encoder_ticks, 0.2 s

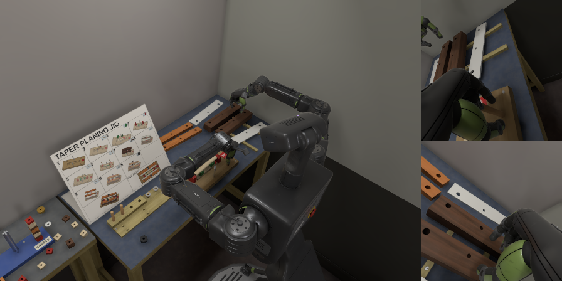R joints 82 71 -79 80 80 -56 11, 559 -479 137, 1 0 -100, 100 -1 1, 27, tips 15 18 124, 15 76 125, 7 43 74, -10 40 66, -21 39 60. L joints 82 -3 -92 88 70 -52 20, 384 -216 79, 0 0 -100, -26 97 0, 16, tips 15 -25 124, 15 -69 125, 7 -44 74, -10 -40 66, -21 -39 60. Torso joints 434. Base. Camera -189 710 1204, 44 -58 -68, -75 -65 7
2986,2861,1144,2961,2963,1411,2170,27,15,18,124,15,76,125,7,43,74,-10,40,66,-21,39,60,2982,2019,1000,3049,2843,1453,2276,16,15,-25,124,15,-69,125,7,-44,74,-10,-40,66,-21,-39,60,434,0,0,2048

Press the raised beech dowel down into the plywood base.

2986,2859,1144,2958,2964,1411,2168,27,15,17,124,15,76,125,7,43,74,-10,40,66,-22,39,59,2964,2017,997,3039,2833,1455,2267,16,15,-24,124,15,-69,125,7,-44,75,-10,-40,66,-21,-39,60,433,0,0,2048
